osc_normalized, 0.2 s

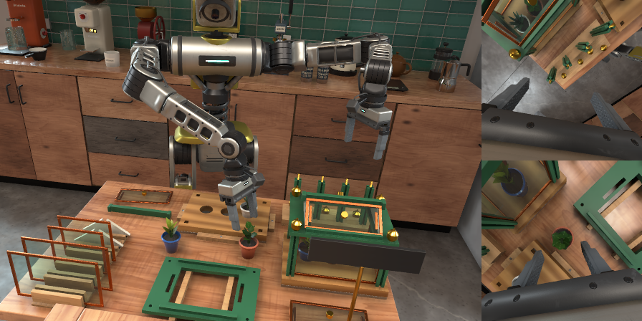R 520 57 114, 17 18 -97, 72 -70 -1, 66. L 420 390 281, 0 0 -100, -94 -34 0, 110. Base. Camera 1379 -76 735, -88 12 -46, 11 99 5

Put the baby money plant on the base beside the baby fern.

[0.027, 0.033, -0.182, -0.007, -0.011, -0.001, -0.21, 0.000, 0.000, 0.000, 0.000, 0.000, 0.000, -1.00, 0.000, 0.000, 0.000]
